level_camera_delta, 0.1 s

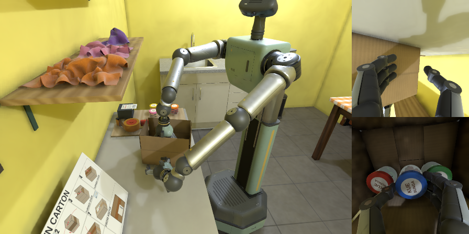R -68 689 868, -1 100 0, 99 1 -15, 61, tips 0 -38 145, 23 34 146, 0 41 146, -23 34 146. L -106 711 743, -38 42 82, -91 0 -42, 59, tips 0 39 145, 23 -38 147, 0 -38 147, -23 -38 147. Base. Camera 786, 0 50 87, 100 1 0

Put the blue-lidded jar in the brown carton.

R516499498500500500485t500515497i500493499m500486498r500494499 L500500500500500500501t500500500i500500500m500500500r500500500 B500500500
